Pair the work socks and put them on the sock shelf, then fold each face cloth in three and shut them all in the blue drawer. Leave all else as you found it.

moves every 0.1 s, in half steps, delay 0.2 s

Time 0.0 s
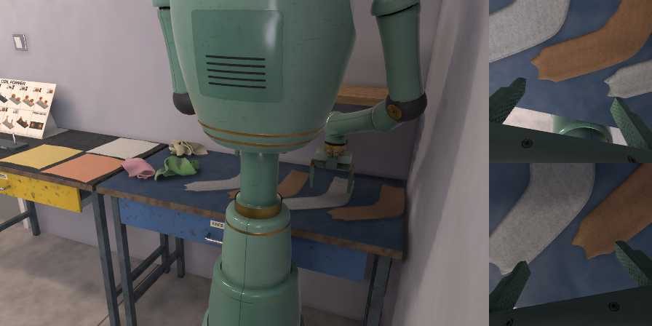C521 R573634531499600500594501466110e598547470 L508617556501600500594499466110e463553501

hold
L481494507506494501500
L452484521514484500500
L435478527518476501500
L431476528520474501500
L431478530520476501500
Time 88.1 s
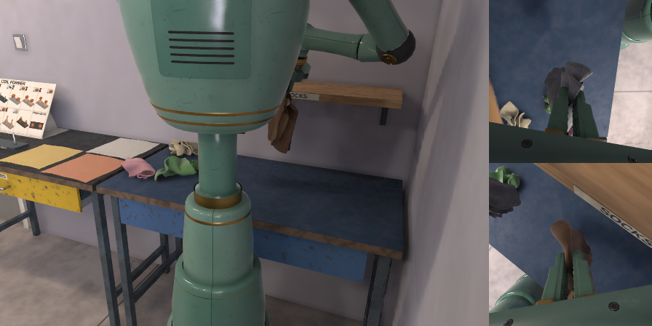C521 R533565565480592534588501548008e597517497 L485566577499600500442499418007e419499549

hold
hold
hold
hold
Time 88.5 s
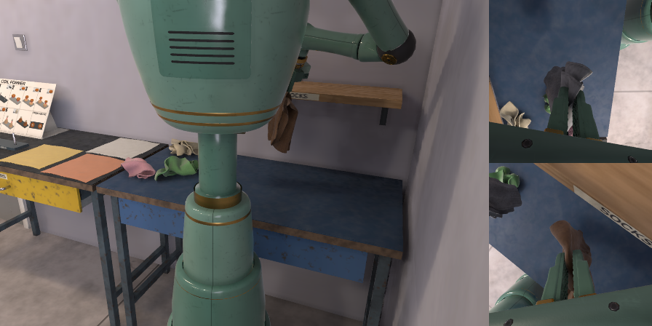C521 R533565565480592534588501548008e597517497 L485566577499600500442499418007e419499549

hold
hold
hold
hold
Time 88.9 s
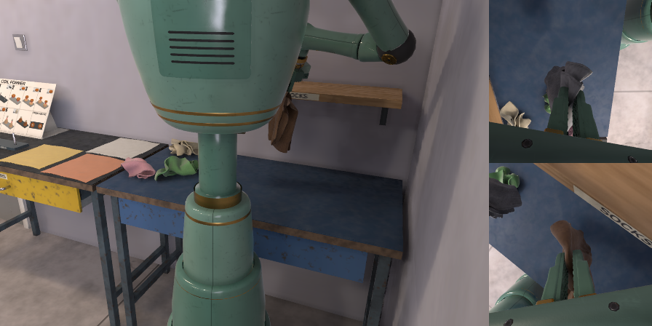C521 R533565565481592534588501548008e597517497 L485566577499600500442499418007e419499549

B500501498
B501506487
R498498500 B502512470
B502518455
B503523445
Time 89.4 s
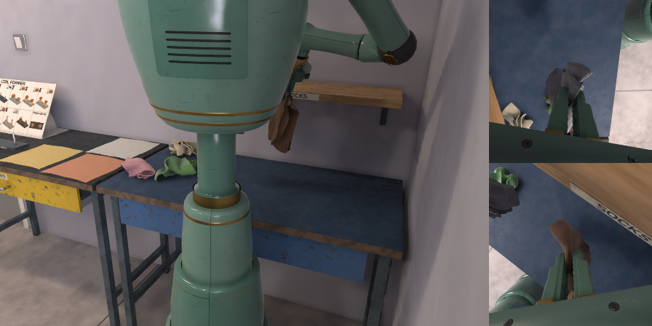C521 R534565564481592535589501545008e596517495 L486566577499600500440499420007e419499550

B504524442
B503522446
B502517457
B502511474
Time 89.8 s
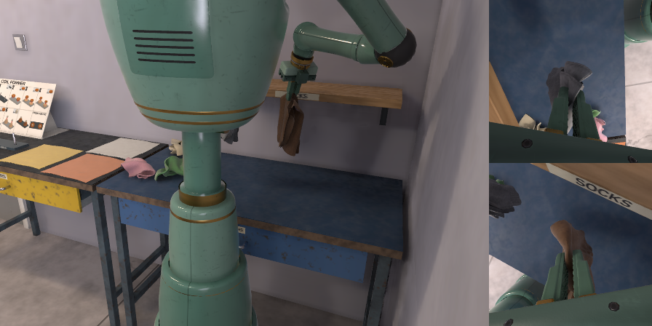C521 R539565557488592537596501530008e590517480 L494566578499600500427499431007e424499562

hold
hold
hold
hold
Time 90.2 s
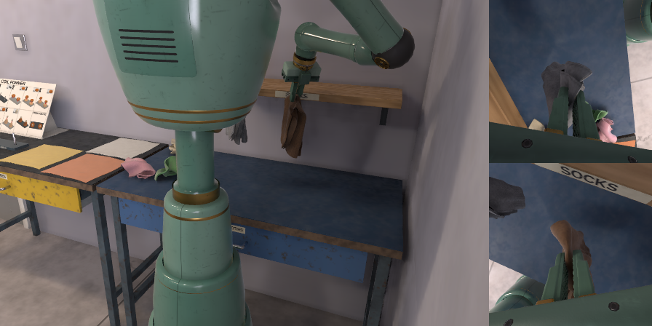C521 R541565554490592538597501523008e586517472 L498566578499600500423499436007e427499568

hold
hold
hold
hold
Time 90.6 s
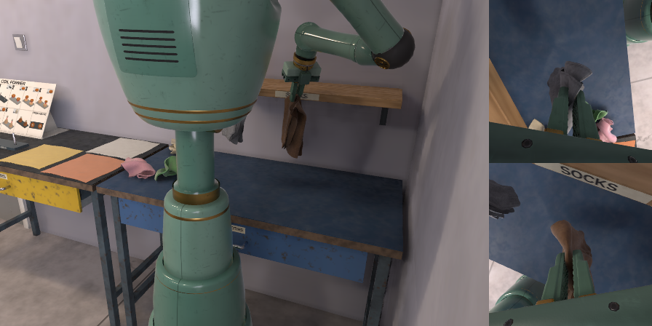C521 R541565554490592538597501523008e586517472 L498566578499600500423499436007e427499568

hold
hold
hold
hold
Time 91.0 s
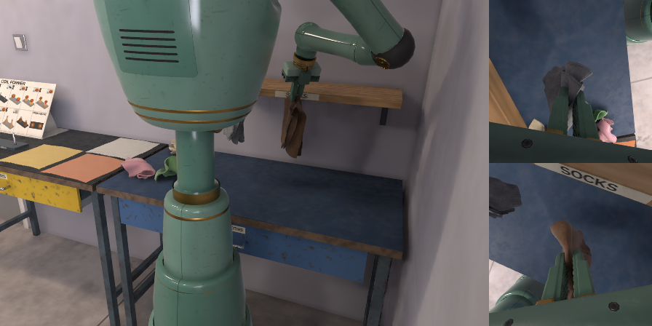C521 R541565554490592538597501523008e586517472 L498566578499600500423499436007e427499568

hold
hold
hold
hold
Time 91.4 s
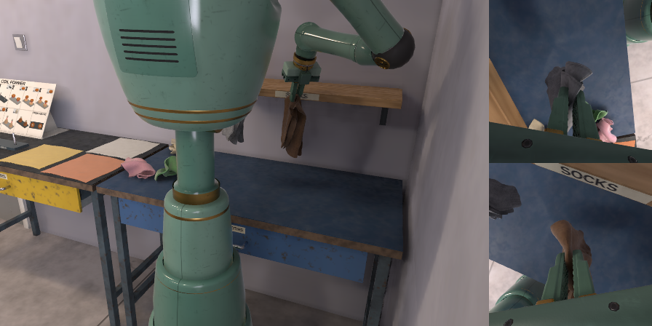C521 R541565554490592538597501523008e586517472 L498566578499600500423499436007e427499568

hold
hold
hold
hold
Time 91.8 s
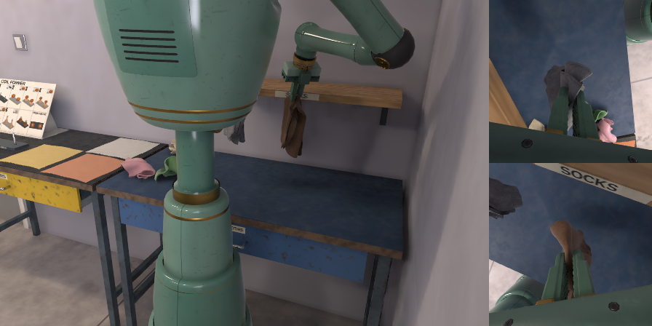C521 R541565554490592538597501523008e586517472 L498566578499600500423499436007e427499568

hold
hold
hold
hold
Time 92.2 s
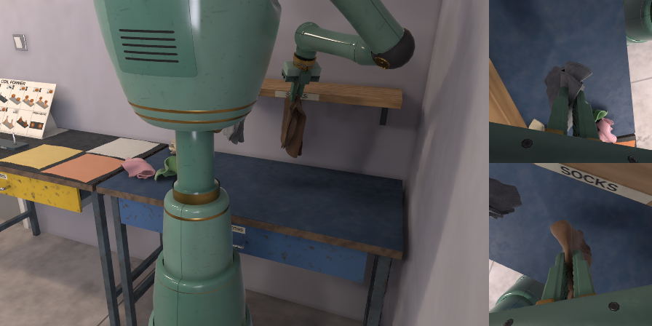C521 R541565554490592538597501523008e586517472 L498566578499600500423499436007e427499568

R500484502500506500500 L492484499498486498500
R498468502500510500500 L486470498499472496500
R496462501498512500500 L484466500499468494500
R498462502498512500500 L484466500497466493500
R497462504500512500500 L484464502497466495500
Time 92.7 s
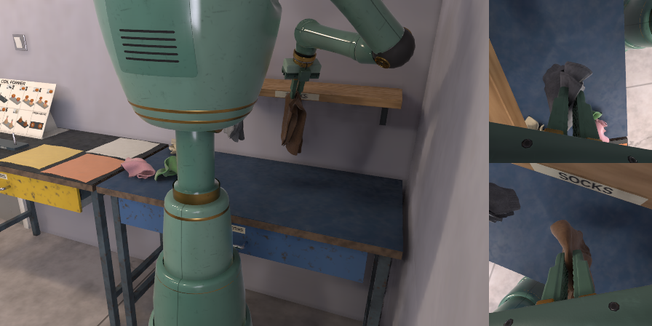C521 R541563555491592538598501520008e586516473 L497564578500600499428500430007e424497569

R497462504500510500500 L484462502497468495500
R497462504498510500500 L484464500497468495500
R497462504498512500500 L484464500499468494500
R497462504498512500500 L484466500499468494500
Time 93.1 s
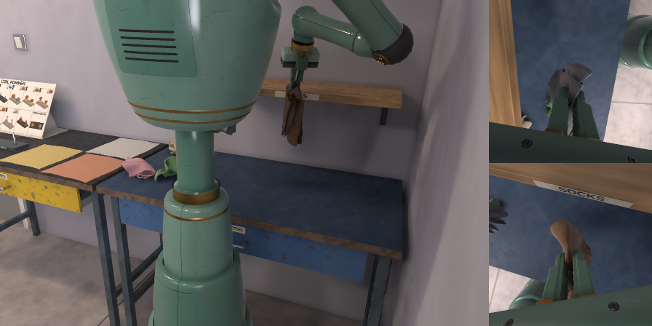C521 R541553556495592539599501511008e586514477 L492555578506600498451501413007e418493571

R496462501498512500500 L484466500497468495500
R496464501500512500500 L486464502497468495500
R495464503500512500500 L486464502497466495500
R495464503498512500500 L486464502497466493500
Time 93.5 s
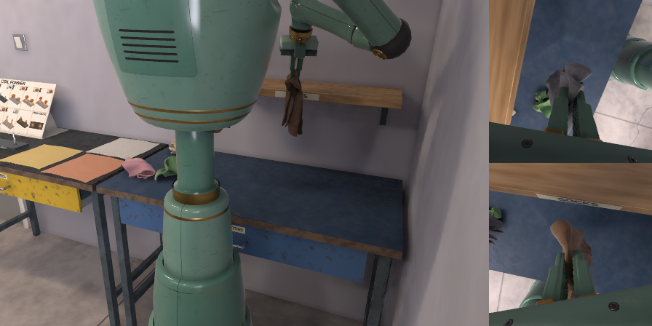C521 R540545556498593538600501502008e587511482 L489547578511599499474502403007e411489573

R495462503498512500500 L484464502497468493500
R495462503500512500500 L484464500497468495500
R495462503500510500500 L486464502499468496500
R495464503498508500500 L487462506501468494500
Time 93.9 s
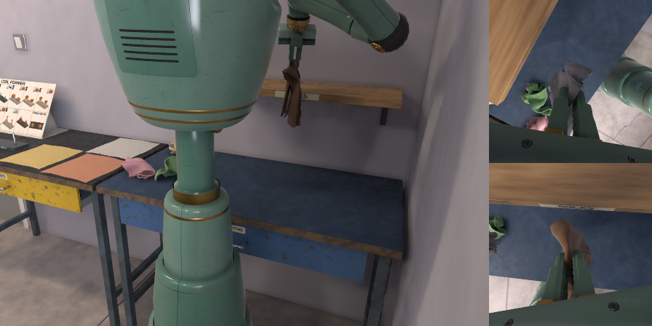C521 R539537557502593537600501492008e587508488 L485540579515599500500501400007e405484574

R497464506500508500500 L491462509503466492500
R499464510500508498500 L490462513505466493500
R499464510500506498500e499480524 L490464515507466493500
R499466510502506500500 L490462515507464493500
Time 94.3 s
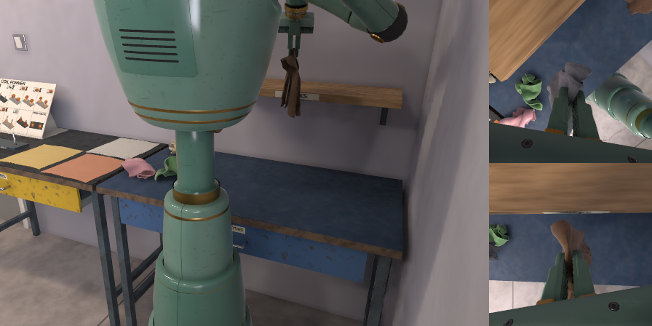C521 R538529559505593537599501485008e588502493 L482531580519598506525500403007e400478574

R497468510502508500500 L490462513505466493500
R497466510500508500500 L488462512505466493500
R499464510500506500500 L488464512505466493500
R499464510502506500500 L488464512507466495500
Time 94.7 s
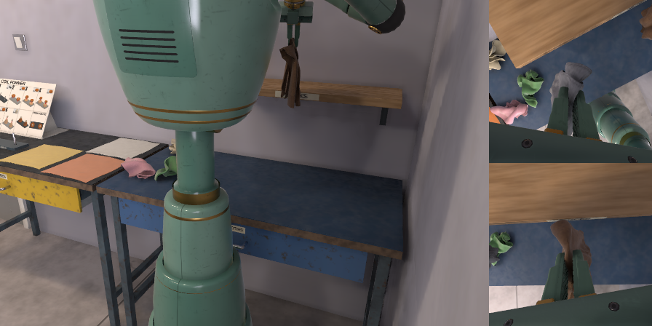C521 R538522561507592538598501481008e587497499 L480524582522596515547503412007e397473574

R499466508502506500500 L488462512507464495500
R499466508500506500500 L488460510505466493500
R497466510500506500500 L486462510505466493500
R497464510502508498500 L486464510507466493500
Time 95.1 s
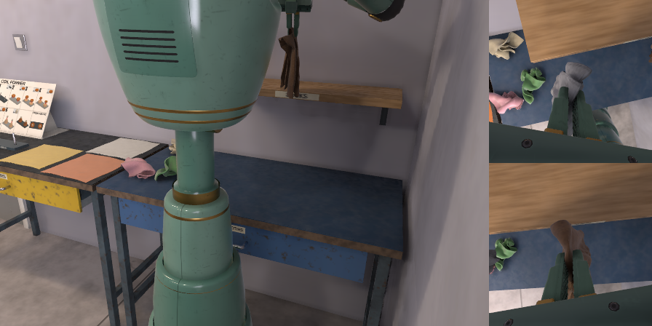C521 R538514563509592538597501475008e588490503 L477515585521594526572503430007e395466574

R499464510502508498500e498470516 L486464510507466493500
R499466508502506500500e494474515 L488462510505464493500
R497468508500506500500e496474514 L488464510505468495500
R499478504500504500500 L493478507505480497500
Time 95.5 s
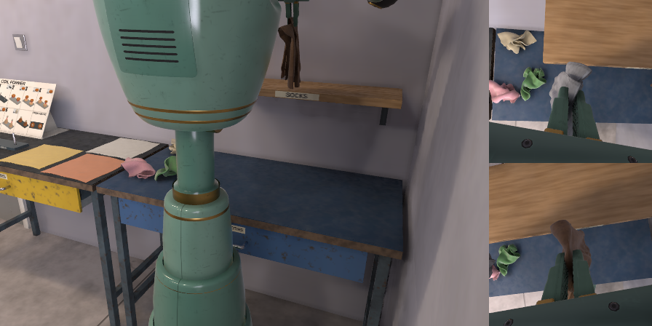C521 R537506566512592538595500470008e587482507 L475507588519591536587501452007e394459573

hold
L500498498
hold
hold
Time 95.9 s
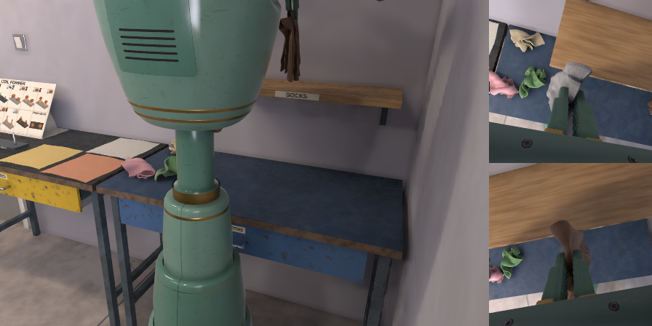C521 R537502567513592538594501467008e586478509 L473502589515590541594500466007e394455573

hold
hold
L500500498
hold
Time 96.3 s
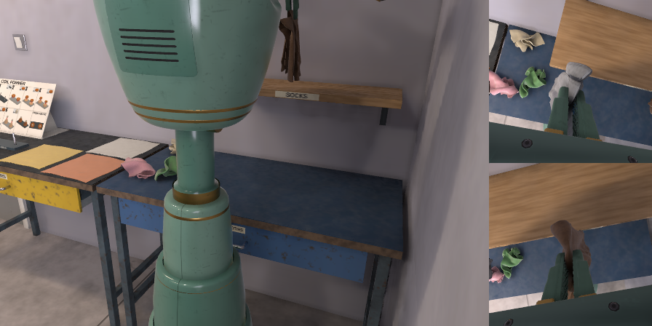C521 R537502567513592538594501467008e586478509 L473502589515590541594500466007e394455573

hold
hold
hold
hold
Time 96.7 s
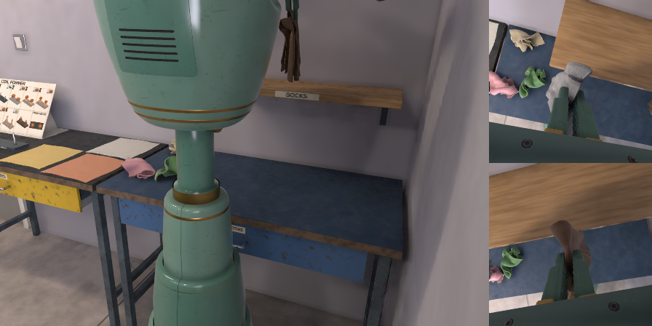C521 R537502567513592538594501467008e586478509 L473502589515590541594500466007e394455573

hold
hold
hold
hold
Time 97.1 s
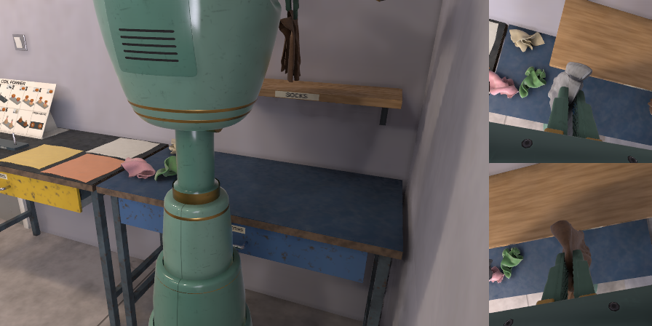C521 R537502567513592538594501467008e586478509 L473502589515590541594500466007e394455573

R538500505500502498500 L531500509498500498500e527512508
R573502513499502496500 L562502517499502496500
R591504515499502496500 L578504519499502496500
R593504515499502496500 L578502519499502494500
